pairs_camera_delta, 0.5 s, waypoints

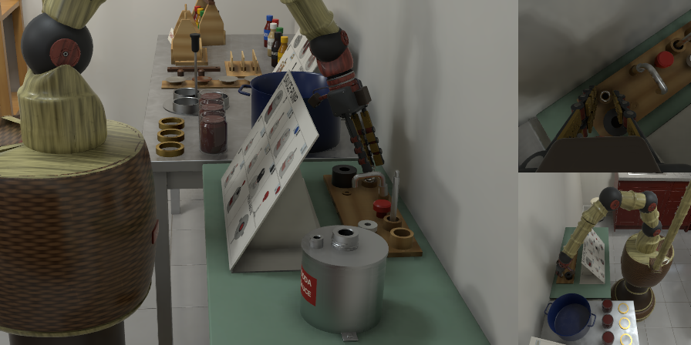R 246 -26 1718, 34 92 18, -47 33 -82, 32. Camera 1510, 1 -92 -39

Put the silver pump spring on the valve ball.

position x=+0 y=+6 z=+1 rotation rx=+0.1 ry=+0.4 rz=-0.1 grip=-17
